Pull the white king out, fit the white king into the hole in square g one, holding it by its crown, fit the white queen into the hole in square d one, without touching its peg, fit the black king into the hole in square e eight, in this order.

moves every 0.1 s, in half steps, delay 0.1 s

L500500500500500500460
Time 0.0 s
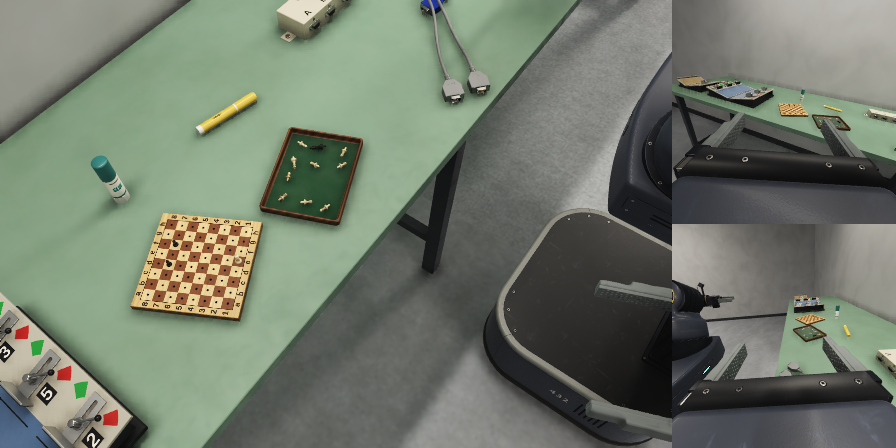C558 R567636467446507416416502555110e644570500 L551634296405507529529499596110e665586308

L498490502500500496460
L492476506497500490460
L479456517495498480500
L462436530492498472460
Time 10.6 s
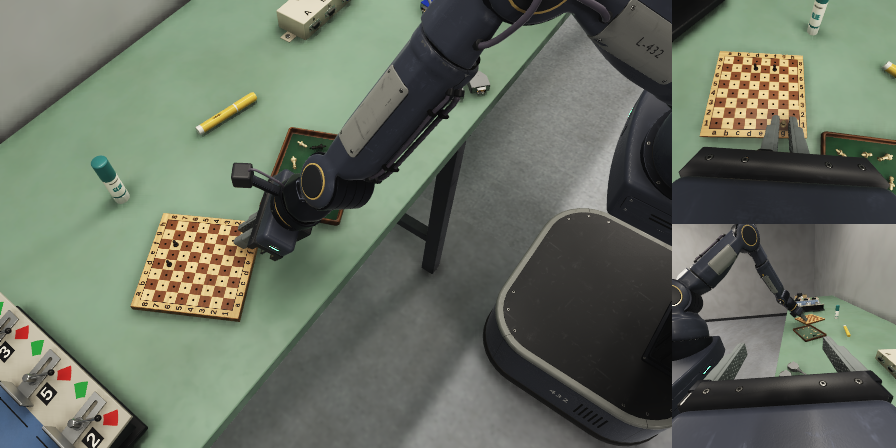C558 R567636467446507416416502555110e644569500 L453683357435575513520500598013e535574360

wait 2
L500494500
L500490500
L502484500
L504480502500504498503
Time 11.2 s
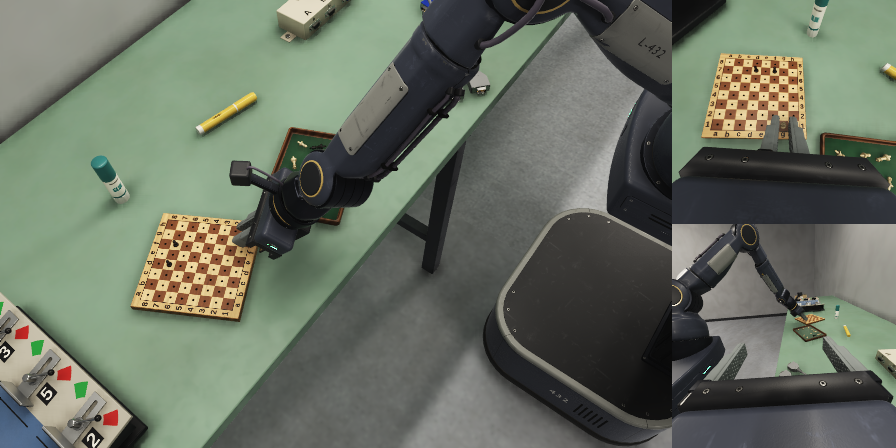C558 R567636467446507416416502555110e644569500 L453680357436575514520500598013e535573359

L509472513500514496500
L513466523500524496500
L523468541502540494500
L529474554503556492500
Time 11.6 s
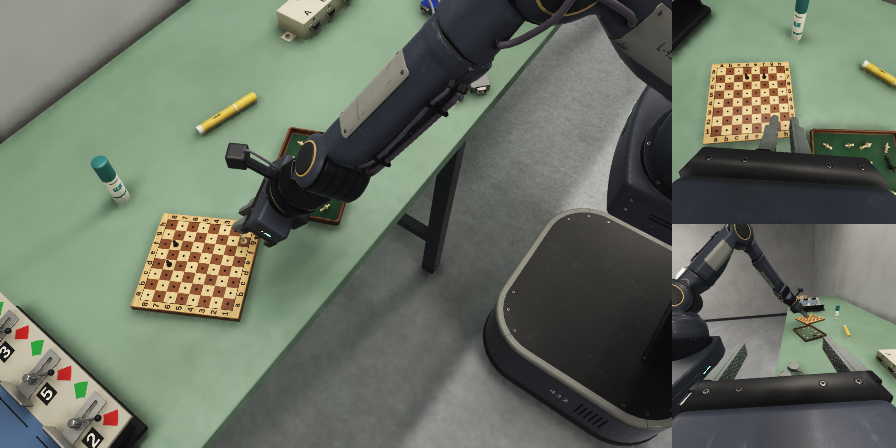C558 R567636467446507416416502555110e644569500 L455675363442577525538499592016e539569354

L534484560504562494500
L536492564508566496500
L536500566512566501500
L534506564514564507500
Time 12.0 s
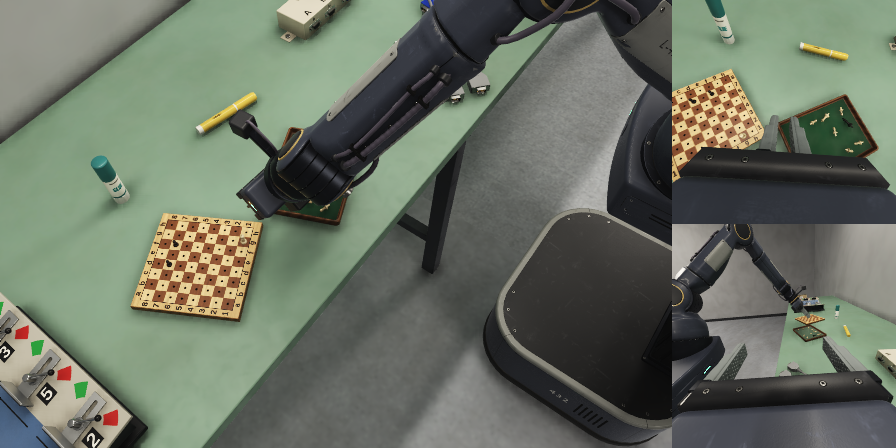C558 R567636467446507416416502555110e644569500 L462673376462576552576493565016e537571353

L532512564519562513500
L530516560521556515500
L525520549521546515500
L520522539519536513500
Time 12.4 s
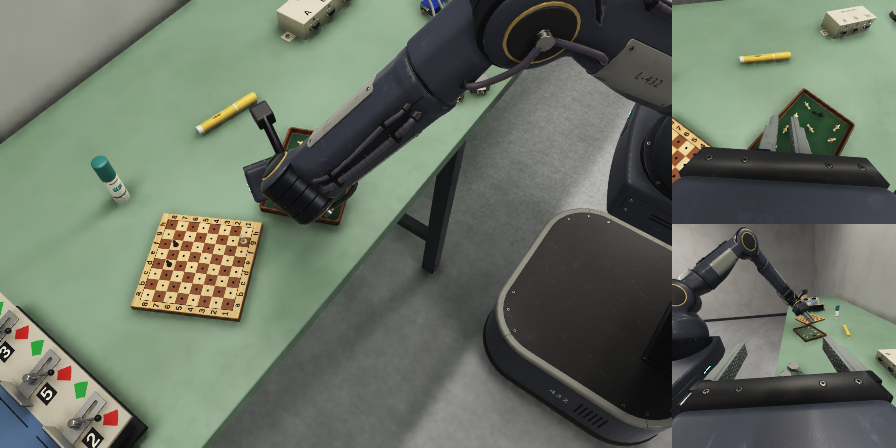C558 R567636467446507416416502555110e644569500 L468676389482565574596496528016e531580349

L516520529515526509500
L511516519510516507500
L509510511506510506500
L506506504
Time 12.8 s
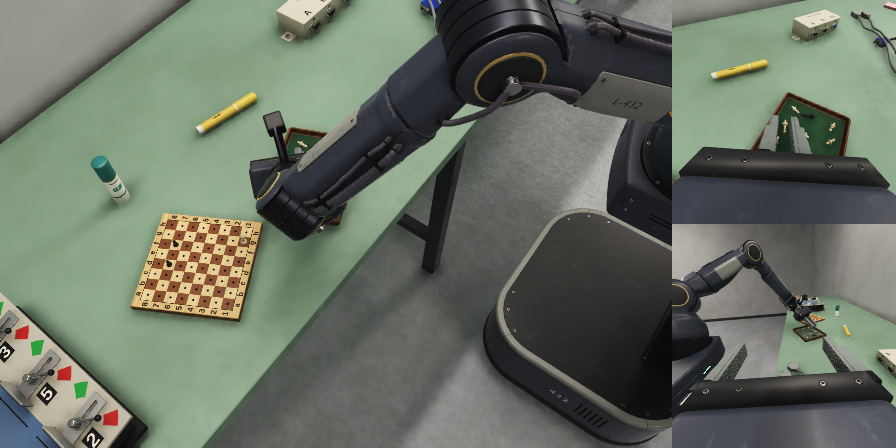C558 R567636467446507416416502555110e644569500 L470681394489558581599500513016e528587347

hold
L502500502
hold
hold
hold
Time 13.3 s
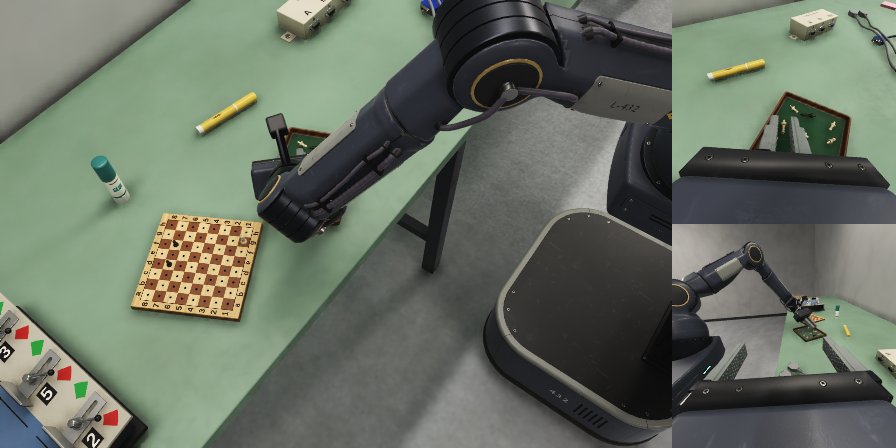C558 R567636467446507416416502555110e644569500 L470681394489558581599500513016e528588348

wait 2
L502506500500500500495
L504516502500498500500
L504520502
L502518500
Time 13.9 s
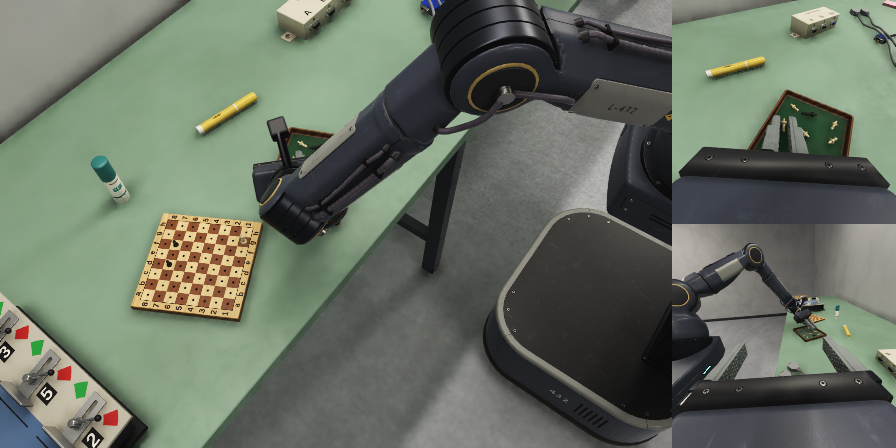C558 R567636467446507416416502555110e644569500 L471684394489558581599500514011e527590348

L502512500
L502506500
hold
hold
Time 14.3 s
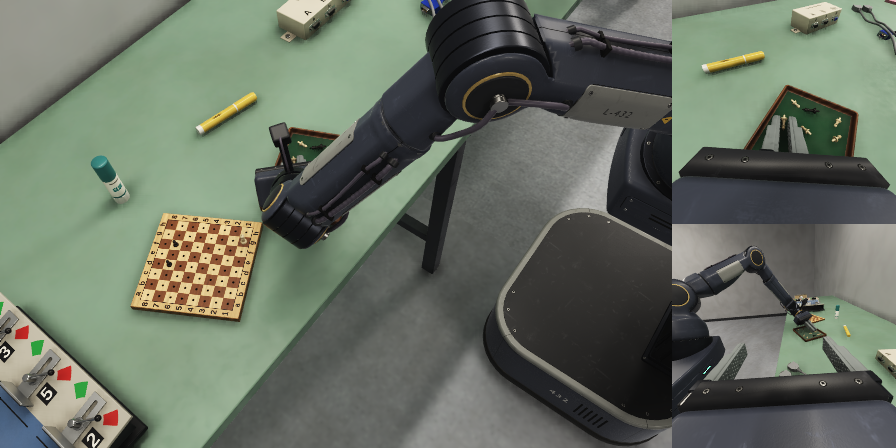C558 R567636467446507416416502555110e644569500 L470686394489558581599500514011e527591347

hold
L502500500500500500497
hold
hold
L502500498500500500497
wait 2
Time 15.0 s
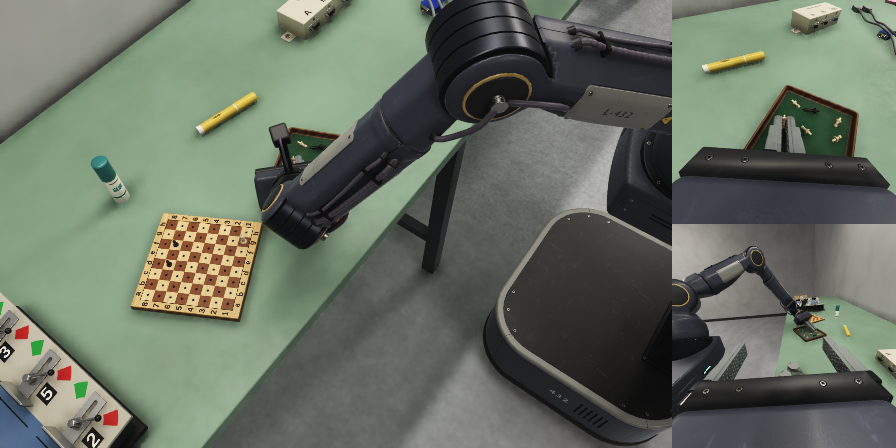C558 R567636467446507416416502555110e644569500 L470686394489557581599500514005e527592347

L502500500500500500508
hold
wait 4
L502496500500500500492
L502492498498500502500
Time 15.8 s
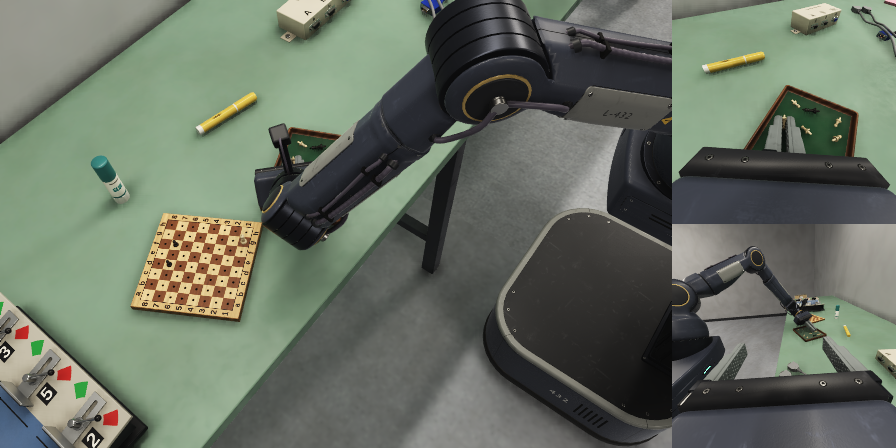C558 R567636467446507416416502555110e644569500 L470686394489557581599500514006e526592347

L500478494494502506500
L497466486491504515500
L492458472480510527500
L487456459468518538500
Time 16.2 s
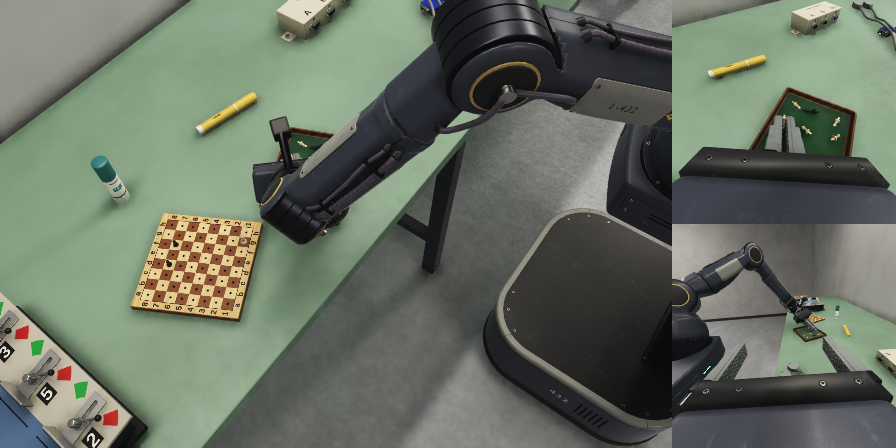C558 R567636467446507416416502555110e644569500 L469680391485562577599512509005e530584347

L483460451461522545500
L481468445457524547500
L480476443455526547500
L482482443453528547500
